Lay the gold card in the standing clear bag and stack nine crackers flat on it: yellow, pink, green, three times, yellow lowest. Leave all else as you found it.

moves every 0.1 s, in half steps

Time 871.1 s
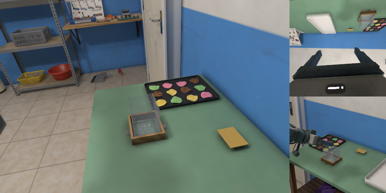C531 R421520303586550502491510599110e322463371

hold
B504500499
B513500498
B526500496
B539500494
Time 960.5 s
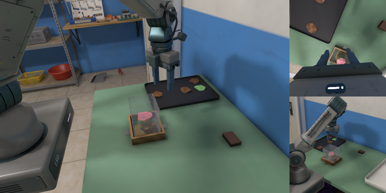C531 R509581394500600500565500424057e463483326

R577520577e567560561
R577520577e559558567
R577520577e555562571
R577522575e549564575
R575526575e543570579
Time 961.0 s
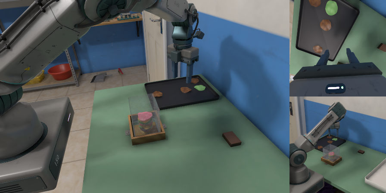C531 R529586414499600500564500424057e479499343

R575528575e537574585
R575532575e531580591
R573536573e524586596
R569546569
R563556563
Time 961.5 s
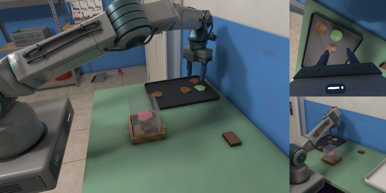C531 R547596432499600500564500424057e486521367

R545560545
R528558526
R516544510
R506530504
R502514500
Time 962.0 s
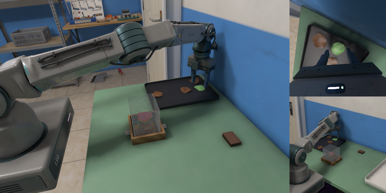C531 R552608437500600500564500424057e485537381

hold
R500500500
hold
R500500500
R504506498
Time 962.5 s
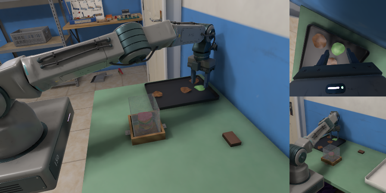C531 R552608437500600500564500424057e485537381

R506512496
R504516498
R502514500
R500510500
hold
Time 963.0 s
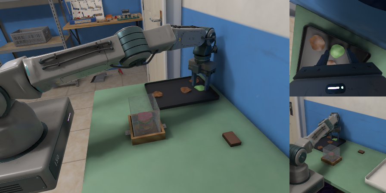C531 R553611437500600500564500423057e485540382

hold
hold
R502500500500500500493
hold
R500500500
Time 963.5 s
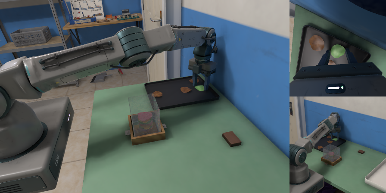C531 R553611437500600500564500424050e485540382

hold
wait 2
R500500500500500500497
hold
R498488500
R498466500
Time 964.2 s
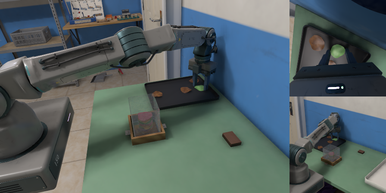C531 R553611437500600500564500424049e485540382

R496440494
R488420488
R476410476e503420442
R461414461
R449426447
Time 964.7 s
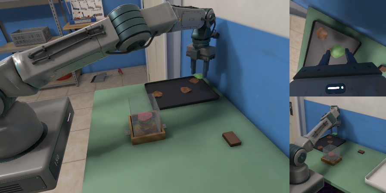C531 R548592432500600500564500424049e485523371

R437438437
R429454429
R425466425e470420403
R425476425e465430409
R423484425e459436415
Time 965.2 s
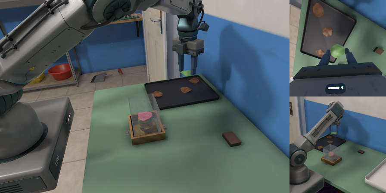C531 R531580415501600500565499424049e479500347

R423490423e455438421
R421496423e449444427
R421498423e445446431
R421500423e441450437
R423500423e439452441
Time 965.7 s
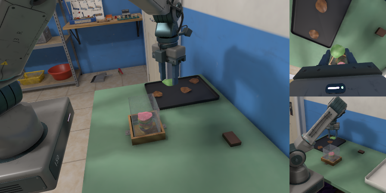C531 R511578395501600500565499424049e465484328

R423502423e435456445
R425500425e431458451
R429500429e431462457
R441500441e441470467
R459500459e458480477
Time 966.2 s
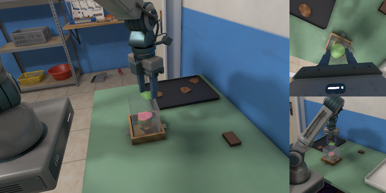C531 R493579377501600500564500424049e448474316

R476500476
R490500490
hold
hold
hold
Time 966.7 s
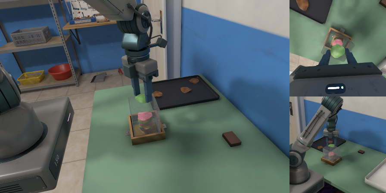C531 R490579374500600500565500424049e444472314

hold
R498526500
R498554500
R498566500
R500560500
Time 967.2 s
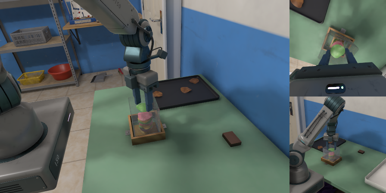C531 R489589374500600500565500424049e449475316

R500546500e530522504
R500532500e522518500
hold
R500504500
R500500500
hold
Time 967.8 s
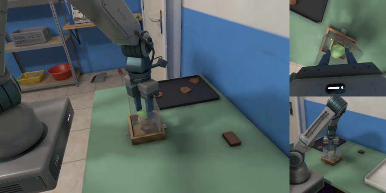C531 R489595374500600500564500424049e454479316

R500500500500500500509
hold
hold
hold
R500494500
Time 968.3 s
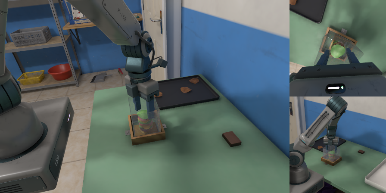C531 R489595374500600500564500424058e454479316

R500476500
R500456500
R498438500
R500432500
R500442500e466482491
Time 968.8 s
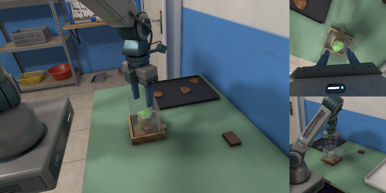C531 R489583374500600500564500424058e446473316

R500460500
R500480500
hold
hold
hold
R500480500500500500540
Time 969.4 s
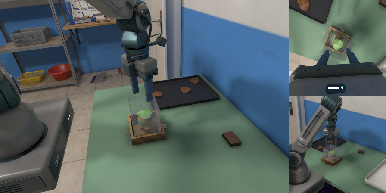C531 R489577374500600500564500424058e443472315

R498456500500500498540
R488438496502500490538
R480436494506500480500e408460494
R472444492508500472500e392462490
R470458492508502470500
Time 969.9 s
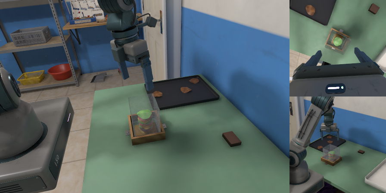C531 R486564373513599504564495423110e425464314

R470470492508502472500
R474474492508502476500
R480480492506502482500
R488486496504502488500
R494494500502500494500
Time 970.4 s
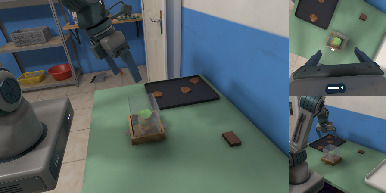C531 R480557371532594509561487422110e408462308

hold
hold
hold
hold
hold
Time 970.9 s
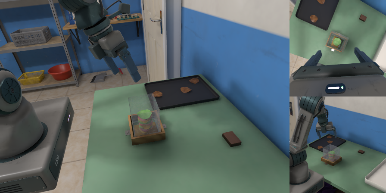C531 R480557371533594510561487422110e407463307

hold
hold
hold
hold
hold
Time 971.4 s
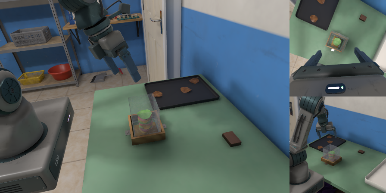C531 R480557371533594510561487422110e407463307

done
